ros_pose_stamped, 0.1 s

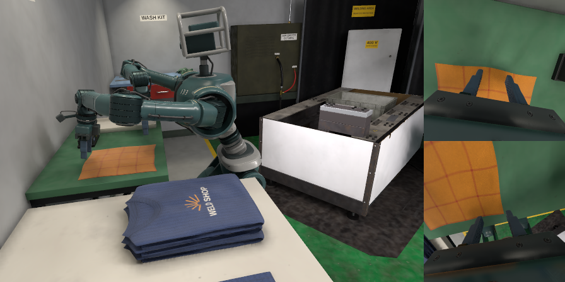R 288 20 81, 0 -2 -100, -2 -100 2, 50. L 513 107 44, 20 -3 -98, -8 -100 1, 50. Base. Camera 228 1164 455, -17 -91 -36, -98 20 -4
right_pose: {position: {x: 0.2883, y: 0.0196, z: 0.0814}, orientation: {x: 1.000, y: -0.009, z: 0.001, w: 0.012}}
right_gripper: {position: 0.0503}
left_pose: {position: {x: 0.5129, y: 0.1072, z: 0.0436}, orientation: {x: 0.994, y: -0.038, z: 0.099, w: 0.009}}
left_gripper: {position: 0.0501}
base: {forward: 0.0000, left: 0.0000, turn_left: 0.000}

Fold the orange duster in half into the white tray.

right_pose: {position: {x: 0.2877, y: 0.0664, z: 0.0622}, orientation: {x: 1.000, y: -0.009, z: 0.004, w: 0.009}}
left_pose: {position: {x: 0.5118, y: 0.1259, z: 0.0284}, orientation: {x: 1.000, y: -0.018, z: 0.018, w: 0.005}}
